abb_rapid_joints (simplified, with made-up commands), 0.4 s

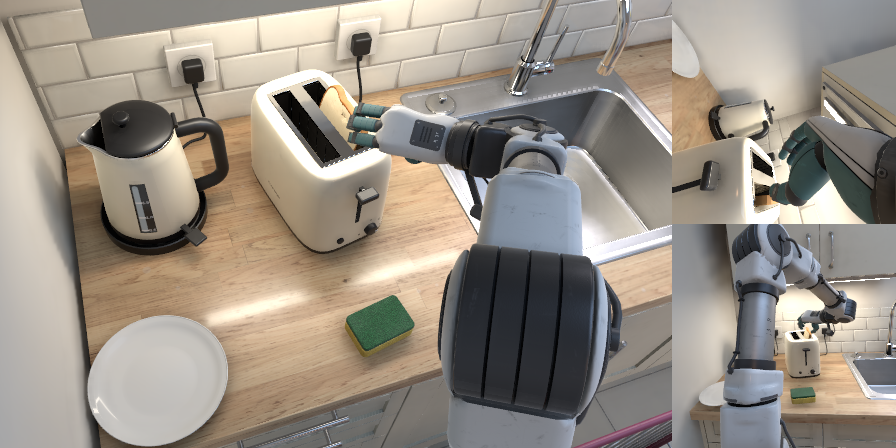R joints 84 21 -43 108 -85 -77 20, 172 -702 248, 13 -73 -67, 88 -23 42, 36, tips 15 21 124, 21 72 125, 4 73 125, -12 73 122. Camera 471 -159 877, -25 -53 -81, -94 33 8
MoveAbsJ [83.9,20.5,-42.5,107.8,-84.7,-77.1,20.2], v10, fine, tool0;
g_MoveTo 36.2;
Set_thumb [14.8,21.2,124.3];
Set_index [21.4,72.3,125.1];
Set_middle [4.3,72.6,125.0];
Set_ring [-12.3,73.5,121.5];

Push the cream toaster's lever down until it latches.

MoveAbsJ [80.9,13.8,-43.5,117.4,-79.4,-68.0,28.2], v100, fine, tool0;
g_MoveTo 38.7;
Set_thumb [14.9,20.9,124.3];
Set_index [21.4,73.4,125.1];
Set_middle [4.3,73.1,125.0];
Set_ring [-12.3,73.5,121.1];
